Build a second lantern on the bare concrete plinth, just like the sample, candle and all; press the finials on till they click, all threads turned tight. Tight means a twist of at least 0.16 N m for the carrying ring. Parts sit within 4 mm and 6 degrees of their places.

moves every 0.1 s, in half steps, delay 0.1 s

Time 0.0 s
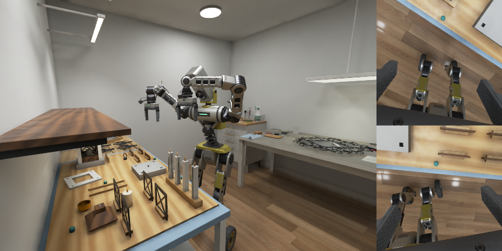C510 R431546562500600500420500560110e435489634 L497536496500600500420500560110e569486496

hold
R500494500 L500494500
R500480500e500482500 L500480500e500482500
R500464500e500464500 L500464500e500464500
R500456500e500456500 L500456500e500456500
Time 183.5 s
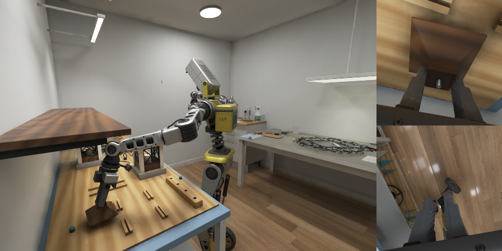C510 R511553652500600500587500550014e580514664 L413602399473594479562500422033e498536420

L547468596e552508497
L550466603500502500500e544502498
L548460599e533502500
L542450590501502498500e520500500
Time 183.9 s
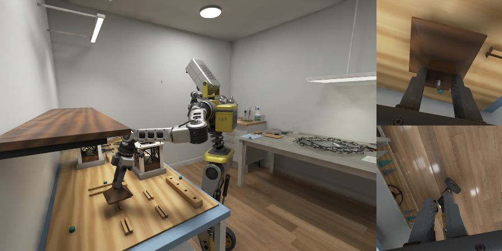C510 R511553652500600500587500550014e580514664 L423593419472594479561500421033e509537420

L537436581e507500500
L530420573501502498500e496498499
L524408564e484496498
L521400559e470488497
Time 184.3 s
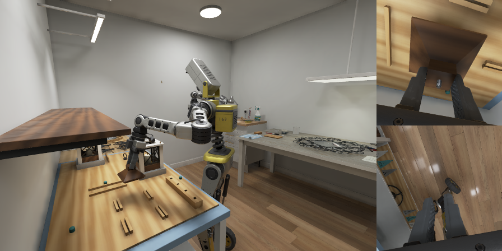C510 R511553652500600500587500550014e580514664 L431579437472594479560500420033e512537419

L518400559501502498500
L512412567
L508430576500502500500
L504450591500502500500
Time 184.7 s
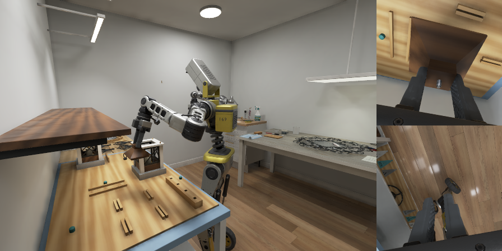C510 R511553652500600500587500550014e580514664 L436558450473594480560500420033e503534419

L500466603
L494484611501504498500
L491496618
L491500621
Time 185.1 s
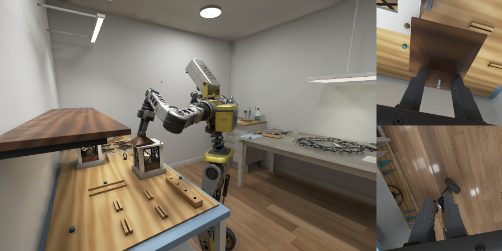C510 R511553652500600500587500550014e580514664 L436551471472594480558500419033e483525424

L492500620500502500500
L492500607500504500500e412456573
L495502589
L495510559
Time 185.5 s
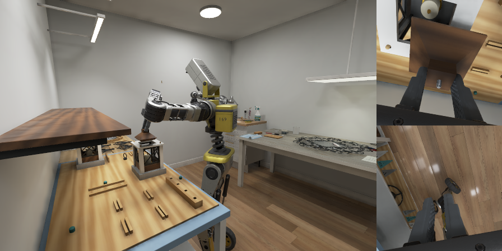C510 R511553652500600500587500550014e580514664 L434551497472594480557499418033e460516438

L497520533
L498524513
L500522503
L502512501
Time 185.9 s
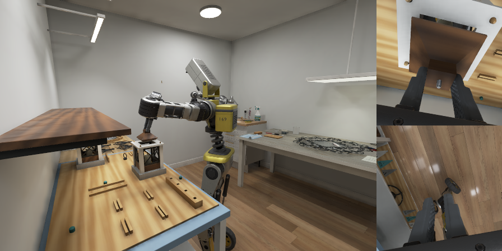C510 R511553652500600500587500550014e580514664 L433554505472594480556499417033e454514445

L500502500
hold
hold
L498506499
L497514498502502501500
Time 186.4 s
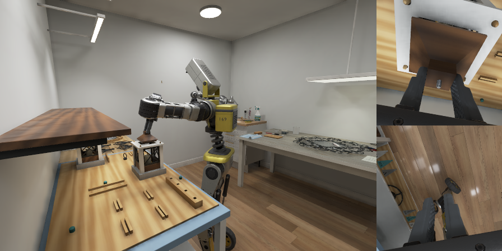C510 R511553652500600500587500550014e580514664 L433556506472594481556500417033e454514445

L498518499
L501518498
L500516500
L500514500
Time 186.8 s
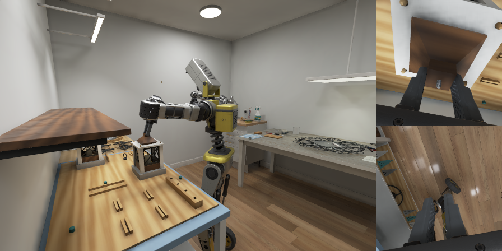C510 R511553652500600500587500550014e580514664 L433560505471594481556501417033e455516444

hold
hold
hold
L500500500
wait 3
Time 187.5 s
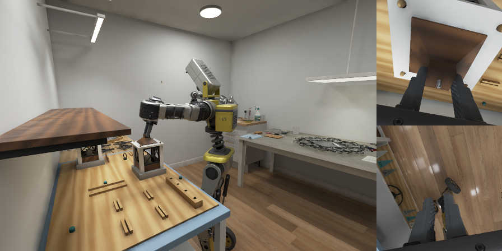C510 R511553652500600500587500550014e580514664 L433561505471594481556500417033e455516444

L500500500500500500515
hold
hold
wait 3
L505488504
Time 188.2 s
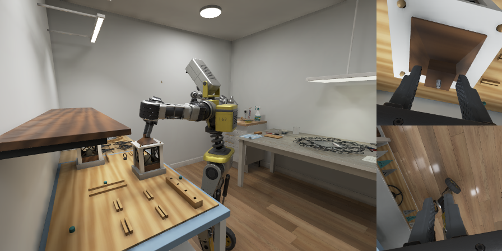C510 R511553652500600500587500550014e580514664 L433561505471594481556500417048e455516444

L508472506500498500500
L502460501503494500500
L486458489506488499497
L454472465511474496500
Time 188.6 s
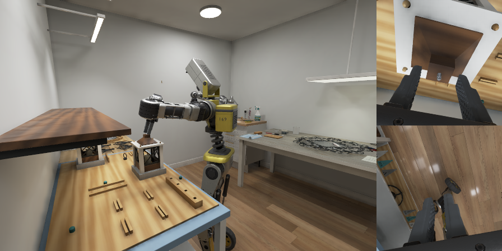C510 R511553652500600500587500550014e580514664 L434556506472594482557501418048e454515445

L425492443516462495497
L414506435519458495500
L417512437516458495500
L424526445514460495500
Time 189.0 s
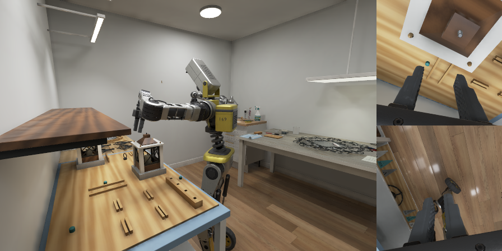C510 R511553652500600500587500550014e580514664 L420553495480597486576507435042e459517439

L435546453514462495500
L447568460511470496500
L457584470507478498497
L467598477504480498500
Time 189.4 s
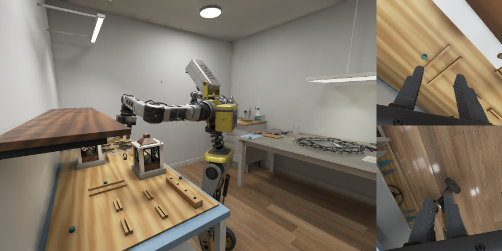C510 R511553652500600500587500550014e580514664 L405562485487599492591508459042e461520437

L473610482505480496500e496514505
L475614483505482496500e490514507
L475610483505482496500e485516514
L475598483505480496500
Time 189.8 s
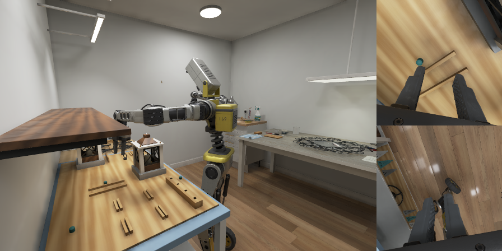C510 R511553652500600500587500550014e580514664 L399585480492599494596507474039e459523439

L470584480505480496500
L454568468506474495500
L439550458508466493500
L445536463506472495500
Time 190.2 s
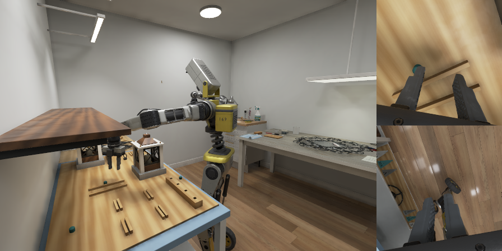C510 R511553652500600500587500550014e580514664 L391604475496600497600503491039e454528444

L461526475504482495500
L480522487501490498500
L492520497
L500512500
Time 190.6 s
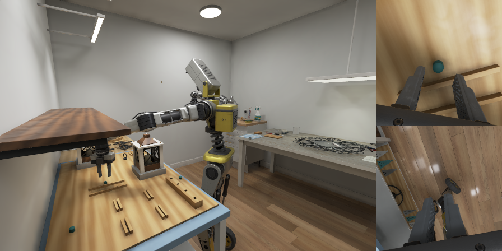C510 R511553652500600500587500550014e580514664 L382610469501600500600499507039e448532453

hold
hold
hold
L498508499
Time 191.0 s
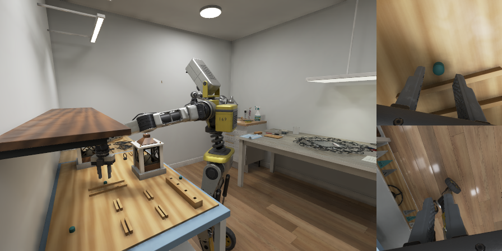C510 R511553652500600500587500550014e580514664 L382612469500600500600500507039e448533453

L498520499
L500530500
L500532500
L500526500
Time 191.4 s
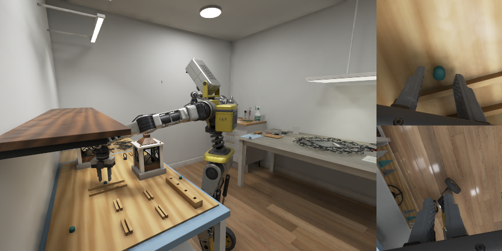C510 R511553652500600500587500550014e580514664 L382617469500600500600500507039e448535454

L500516500
L500508500
hold
hold
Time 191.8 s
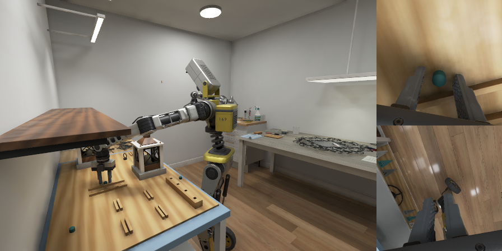C510 R511553652500600500587500550014e580514664 L382620469500600500600500507039e447537456

L500500500500500500461
hold
hold
hold
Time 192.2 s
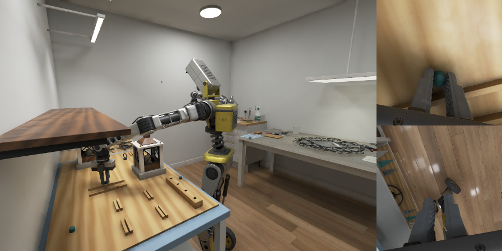C510 R511553652500600500587500550014e580514664 L382620469500600500600500507017e447537456

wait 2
L500484500
L503464500
L516438505496500505500
L536422512491500508500
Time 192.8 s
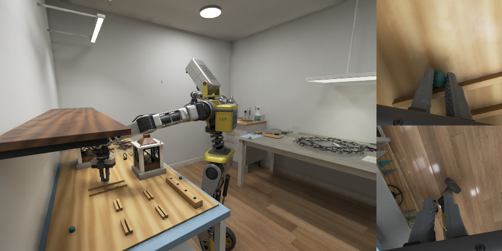C510 R511553652500600500587500550014e580514664 L383615469499600500600501507017e448535454

L554412518488500513500
L564408521486500512500
L570406523490500503500
L572408524495498494500
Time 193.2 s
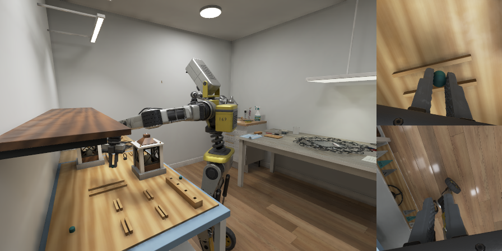C510 R511553652500600500587500550014e580514664 L395595473490599491599510506017e458526440

L573412523497498488500
L576412522501500486500
L579414525508500489500
L582418527515500494500
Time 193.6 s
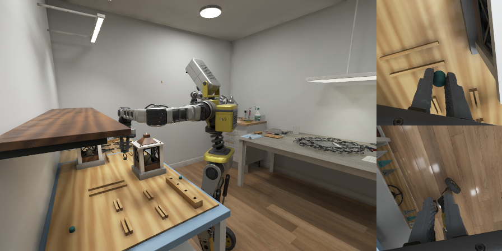C510 R511553652500600500587500550014e580514664 L411575478497599490600504507017e464523434

L579432528514500495500
L569452525511500496500
L548484519508500496500
L529508512
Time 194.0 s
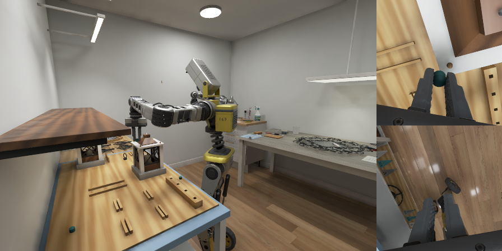C510 R511553652500600500587500550014e580514664 L427562483499600499600501507017e472522429

L512522507
L503522502
L502514501
hold
